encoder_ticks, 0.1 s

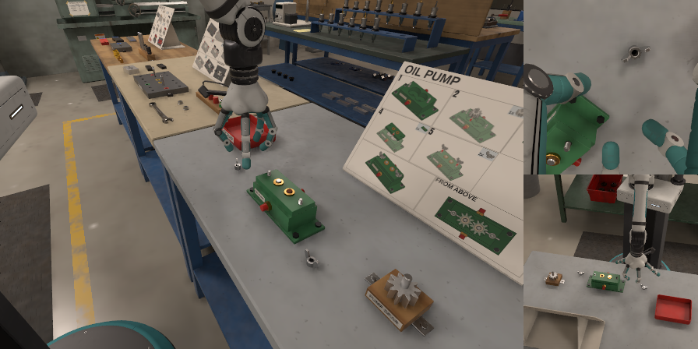R joints -19 38 103 0 38 17, 577 177 103, 1 0 -100, 100 4 1, 65, tips 0 -42 147, 110 -36 132, 23 32 147, -23 32 146, -111 -36 131. Torso joints 750. Base. Camera 422 -411 432, 26 78 -57, 95 -31 0
1830,2483,3219,2046,2478,2241,65,0,-42,147,110,-36,132,23,32,147,-23,32,146,-111,-36,131,750,0,0,2048

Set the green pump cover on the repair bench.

1903,2482,3214,2045,2489,2119,78,0,-47,147,113,-37,129,27,38,147,-27,38,146,-113,-37,129,750,0,0,2048
